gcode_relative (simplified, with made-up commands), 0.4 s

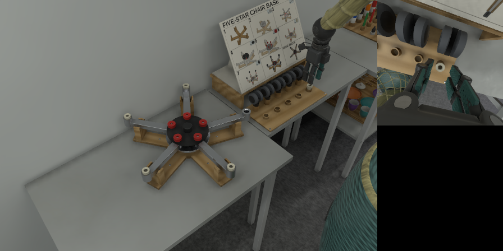R 489 -657 79, 0 0 -100, -30 -95 0, 40. Camera 192 629 1033, 43 -56 -71, -82 -57 -4

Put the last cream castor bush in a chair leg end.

G91 G1 X0.2 Y-0.4 Z-11.5
